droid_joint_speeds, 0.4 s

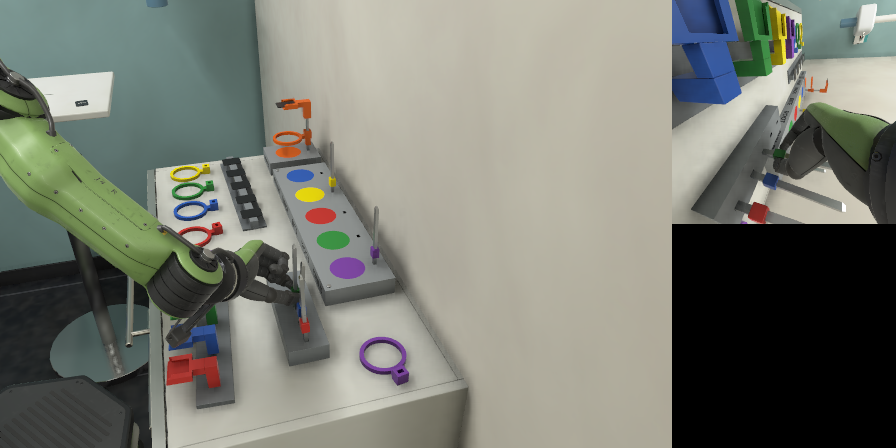R joints -31 61 33 61 -5, 234 -703 62, 61 -50 -62, 64 77 0, 5, tips 15 32 124, 15 61 125, 6 43 74, -10 40 66. Torso joints 857. Base. Camera -268 -1123 602, 70 47 -54, 56 -83 0

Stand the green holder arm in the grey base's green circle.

[0.01, -0.01, 0.00, -0.02, -0.01, 1.00, 0.000, 0.006, -0.002, 0.001, -0.010, -0.002, 0.000, 0.000, 0.000, 0.000, 0.000, 0.000, 0.000, 0.000, 0.000, 0.000]
